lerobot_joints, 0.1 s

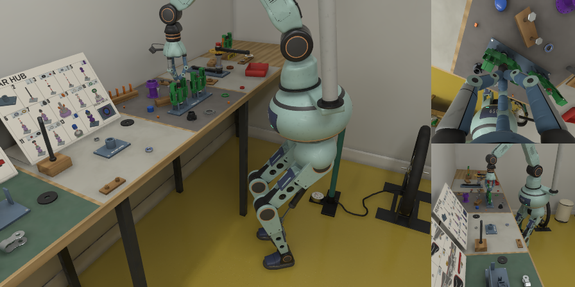R joints 13 17 107 3 47 109, 434 -104 952, 0 1 -100, -56 -83 -1, 2, tips 0 -8 147, 7 5 147, -9 5 147. Torso joints 250. Base. Camera 341 1297 1428, -3 -86 -50, -100 6 -4
{"j1.pos": 13.4, "j2.pos": 17.3, "j3.pos": 107.1, "j4.pos": 3.3, "j5.pos": 46.8, "j6.pos": 108.6, "grip.pos": 1, "thumb_x.pos": 0.0, "thumb_y.pos": -7.8, "thumb_z.pos": 146.7, "index_x.pos": 7.5, "index_y.pos": 4.6, "index_z.pos": 147.3, "middle_x.pos": -9.0, "middle_y.pos": 4.8, "middle_z.pos": 146.9, "t1.pos": 249.6, "forward.pos": 0.0, "left.pos": 0.0, "turn_left.pos": 0.0}

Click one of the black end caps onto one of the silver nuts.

{"j1.pos": 13.4, "j2.pos": 17.3, "j3.pos": 107.1, "j4.pos": 3.4, "j5.pos": 46.8, "j6.pos": 108.5, "grip.pos": 0, "thumb_x.pos": 0.0, "thumb_y.pos": -3.9, "thumb_z.pos": 146.6, "index_x.pos": 3.6, "index_y.pos": 2.3, "index_z.pos": 147.0, "middle_x.pos": -4.0, "middle_y.pos": 1.8, "middle_z.pos": 146.9, "t1.pos": 249.6, "forward.pos": 0.1, "left.pos": 0.1, "turn_left.pos": 0.0}
